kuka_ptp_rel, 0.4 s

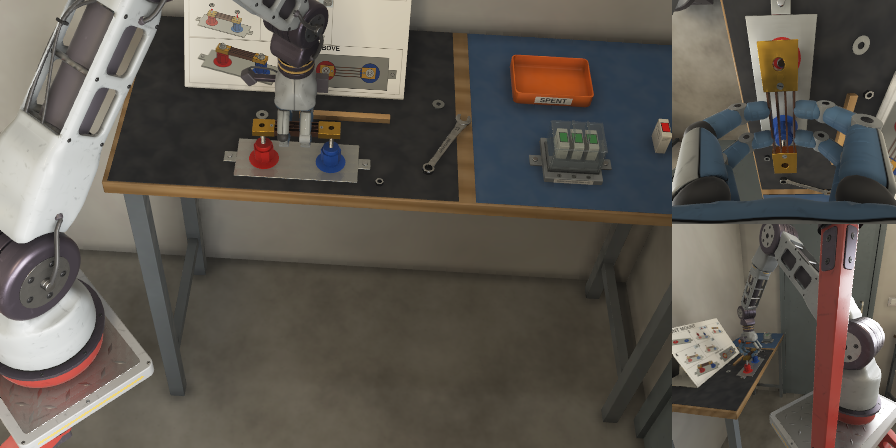R joints -11 37 105 0 39 -36, 802 108 926, 0 0 -100, 67 74 0, 21, tips 18 -20 130, 18 17 130, -18 18 130, -18 -19 130. Torso joints 452. Base. Camera 115 -784 2095, 41 46 -78, 77 -63 3

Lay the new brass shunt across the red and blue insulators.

PTP_REL {A1 0.03, A2 0.58, A3 0.04, A4 0.01, A5 -0.60, A6 1.43}
GRIP(6.1)
